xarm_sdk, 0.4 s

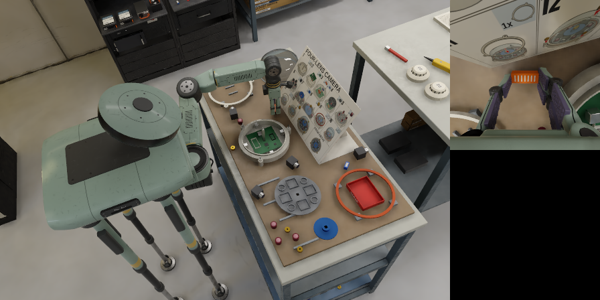R 675 277 38, 1 0 -100, -27 -96 0, 49. Base. Camera 236 -816 1312, 9 60 -80, 93 -33 -14
arm.set_servo_cartesian([675.1, 276.6, 38.3, -179.7, -0.3, -15.4])
arm.set_gripper_position(346)
base.move(0.0, 0.0, 0.0)

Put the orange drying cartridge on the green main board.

arm.set_servo_cartesian([649.3, 250.6, 84.1, -179.8, 0.0, -12.6])
arm.set_gripper_position(280)
base.move(0.0, 0.1, 0.0)
